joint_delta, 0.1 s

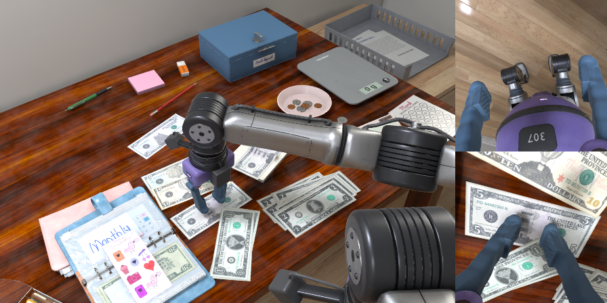R joints 75 26 -44 31 47 -94 40, 672 -436 28, 4 -4 -100, -69 -72 0, 24. L joints 103 1 -79 79 -79 103 -99, 442 -57 220, 0 0 -100, 0 -100 0, 100. Torso joints 91. Camera 528 159 725, 13 -72 -68, -99 -14 -4

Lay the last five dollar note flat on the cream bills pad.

R489497501491496520496500 L500500500499500500499500
